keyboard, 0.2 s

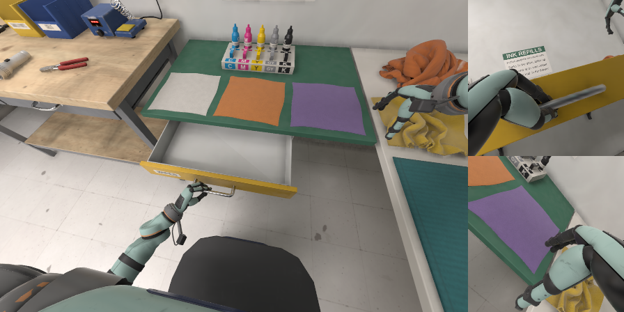R 355 303 266, 0 100 0, 17 0 99, 81, tips 13 -8 104, 18 86 105, 3 86 106. L -114 528 170, 75 49 45, -12 77 -63, 0, tips 13 -35 103, 18 -42 105, 4 -35 101. Base. Head 10 46. Camera 1244, -4 87 50, 100 4 0

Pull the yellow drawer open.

R> x1 L> a1 s5
